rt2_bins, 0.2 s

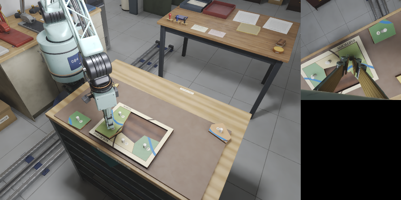R 831 -364 75, 0 0 -100, -85 53 0, 14. Base. Camera 1345 -771 882, -39 58 -72, 82 57 1

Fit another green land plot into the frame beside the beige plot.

0 128 128 125 128 128 128 255 128 128 128
